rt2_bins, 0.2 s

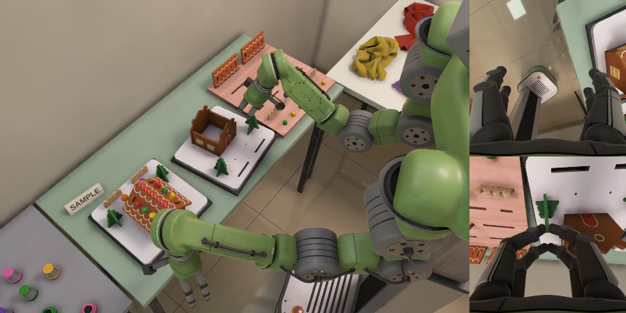R 524 -230 107, 32 -9 -94, 17 98 -3, 0, tips 18 -9 146, 18 8 146, -18 5 146, -18 -6 145. L 460 337 135, 0 0 -100, 74 -67 0, 126, tips 18 74 147, 18 -74 147, -18 -74 147, -18 74 147. Base. Camera 236 586 1100, 21 -52 -83, -92 -38 0

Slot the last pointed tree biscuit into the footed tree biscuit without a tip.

0 127 126 120 132 127 128 255 128 128 128 128 128 128 128 128 128 128 128 128 128 128 128 128 128 128 0 128 128 128 128 128 128 128 128 128 128 128 128 128 128 128
